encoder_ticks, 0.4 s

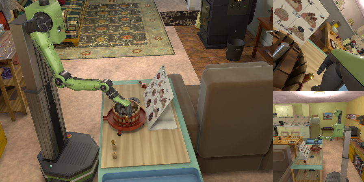R joints 19 10 77 -55 -8, 611 -277 183, 7 -26 -96, 100 7 6, 19, tips 15 23 125, 15 71 125, 7 43 74, -10 40 66. Torso joints 929. Base. Camera 990 -1576 1292, -19 80 -57, 98 22 -1
2269,2167,2920,1426,1954,19,15,23,125,15,71,125,7,43,74,-10,40,66,929,0,0,2048

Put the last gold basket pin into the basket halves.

2231,2235,2874,1468,2157,19,15,23,125,15,71,125,7,43,74,-10,41,65,929,0,0,2048
